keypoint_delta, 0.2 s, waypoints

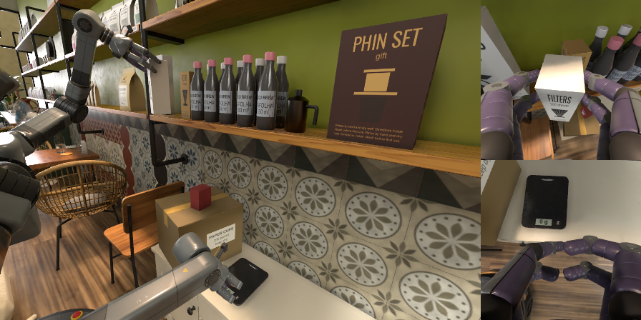R -38 626 596, 30 86 41, 81 0 -59, 0, tips 0 0 176, 22 14 130, -22 13 130, -22 -13 130. L -406 -131 1065, 72 49 50, 57 0 -82, 67, tips 22 44 176, 22 -42 175, -22 -44 175, -22 42 176. Camera 789, 1 27 96, 100 -3 0

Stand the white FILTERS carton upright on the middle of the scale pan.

R500500500t500500500i500500500m500500500r500500500 L499511451492503510510502486t500482496i500524494m500525495r500475494
